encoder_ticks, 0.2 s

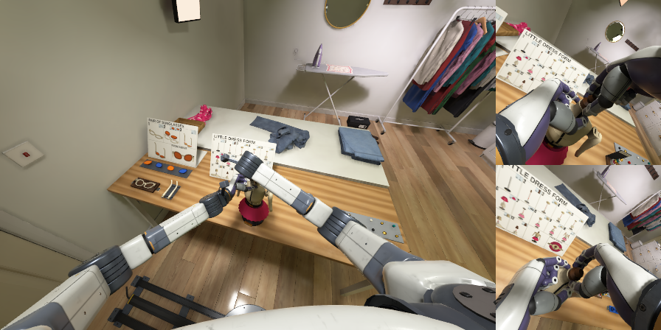R joints 39 15 -49 96 2 -103 75, 582 -110 329, 1 0 -100, 84 -55 0, 27, tips 15 26 124, 24 67 126, 8 68 126, -10 42 56, -22 42 51. L joints 36 20 -68 80 -9 -10 129, 583 -101 302, 8 -93 -35, -100 -9 0, 19, tips 16 -24 124, 15 -70 125, 6 -45 63, -10 -43 56, -22 -42 51. Torso joints 921. Base. Head -8 46. Camera 129 -12 894, 69 -10 -72, -14 -99 0
2490,2221,1495,3136,2068,880,2896,27,15,26,124,24,67,126,8,68,126,-10,42,56,-22,42,51,2462,2275,1272,2959,1951,1932,3518,19,16,-24,124,15,-70,125,6,-45,63,-10,-43,56,-22,-42,51,921,0,0,2048,1956,2569

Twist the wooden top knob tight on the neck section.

2491,2219,1495,3134,2070,880,2894,33,16,23,125,24,70,126,9,72,126,-11,42,57,-22,42,50,2461,2275,1272,2959,1951,1932,3518,3,19,-56,112,20,-38,113,6,-45,62,-10,-43,56,-21,-41,52,920,0,0,2048,1957,2569
